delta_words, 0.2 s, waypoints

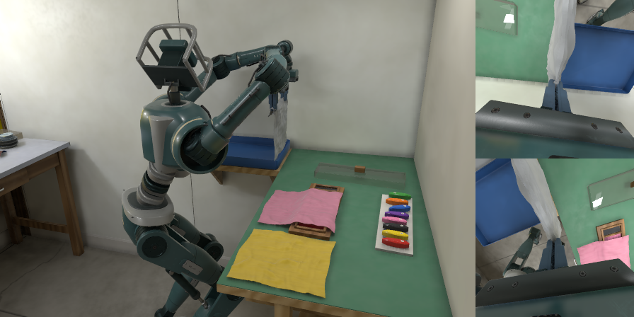R 130 376 1514, 3 99 14, 89 3 -46, 3. L 189 377 1690, 0 100 0, -91 0 42, 3. Base. Camera 658, -1 36 93, 100 3 0

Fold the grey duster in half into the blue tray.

R left 14 up 1 away 31 tipaway 0 open 3 L left 15 away 31 tipaway 0 open 3 B500500500
